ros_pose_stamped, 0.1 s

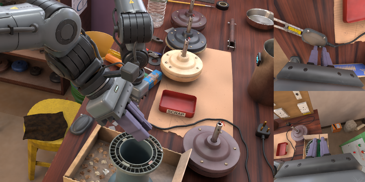R 593 -258 267, 71 -2 -71, -2 -100 0, 13. L 513 10 44, 0 0 -100, 92 -38 0, 16. Camera 642 -720 782, -11 74 -66, 97 23 9
right_pose: {position: {x: 0.5933, y: -0.2580, z: 0.2672}, orientation: {x: 0.924, y: -0.011, z: 0.383, w: 0.004}}
right_gripper: {position: 0.0126}
left_pose: {position: {x: 0.5134, y: 0.0101, z: 0.0442}, orientation: {x: 0.831, y: 0.556, z: -0.001, w: 0.001}}
left_gripper: {position: 0.0161}

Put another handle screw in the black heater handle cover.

right_pose: {position: {x: 0.5933, y: -0.2580, z: 0.2673}, orientation: {x: 0.924, y: -0.011, z: 0.383, w: 0.004}}
right_gripper: {position: 0.0003}
left_pose: {position: {x: 0.5135, y: 0.0102, z: 0.0445}, orientation: {x: 0.831, y: 0.556, z: -0.001, w: 0.001}}
left_gripper: {position: 0.0028}
